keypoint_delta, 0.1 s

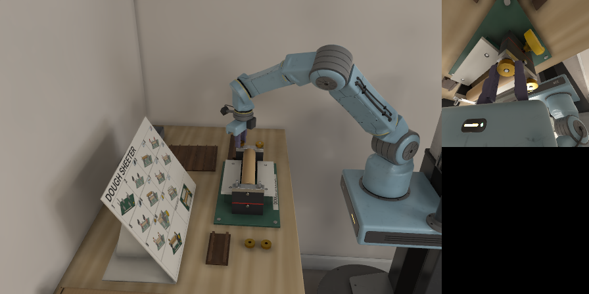R 71 656 1181, 0 100 -1, 56 0 83, 27. Base. Camera 783, 0 50 87, 100 1 0

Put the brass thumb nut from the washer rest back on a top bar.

R501498498499500514502500485
